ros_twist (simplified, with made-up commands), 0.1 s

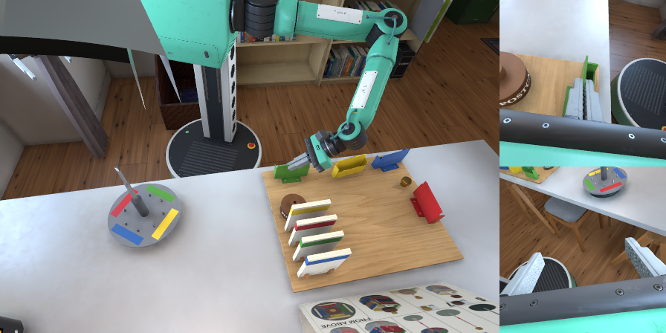R 382 -366 258, 34 79 -51, 91 -41 -4, 110. L 430 452 80, 29 -73 -62, -93 -37 0, 2. Base. Camera 981 427 790, -58 -12 -80, -25 97 3

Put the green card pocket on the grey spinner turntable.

right_twist: {linear: {x: 0.000, y: 0.000, z: 0.000}, angular: {x: 0.00, y: 0.00, z: 0.00}}
right_gripper: {position: 0.110}
left_twist: {linear: {x: 0.025, y: -0.046, z: 0.080}, angular: {x: 0.00, y: 0.00, z: -0.09}}
left_gripper: {position: 0.000}
cmd_vel: {linear: {x: 0.000, y: 0.000}, angular: {z: 0.00}}
